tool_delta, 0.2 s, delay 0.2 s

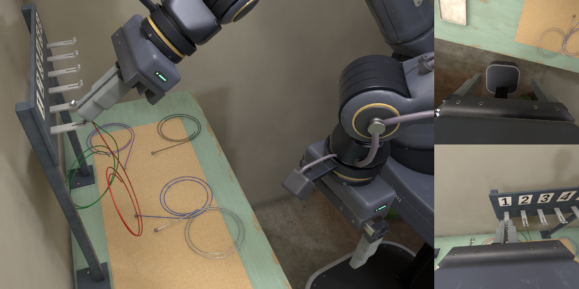R -162 300 379, -76 59 -26, -33 0 94, 5. L 158 457 309, 0 100 0, -46 0 89, 110. Camera 671, 0 69 72, 100 0 0

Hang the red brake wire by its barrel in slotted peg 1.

R507500515500500500495 L500500500500500500500
